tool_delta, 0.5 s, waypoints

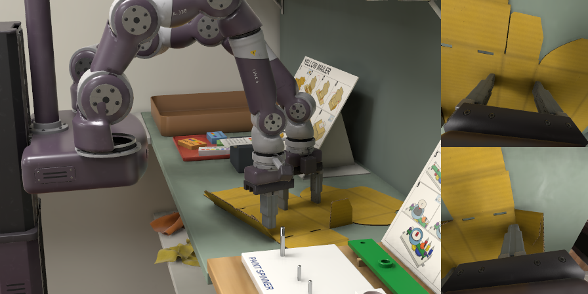R 91 554 1466, 0 100 0, -88 0 -48, 0. L 174 570 1641, 0 100 0, 89 0 46, 81. Base. Camera 584, -1 26 97, 100 2 0

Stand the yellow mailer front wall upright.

R502497439500500500529 L501500512499501499501 B500500500
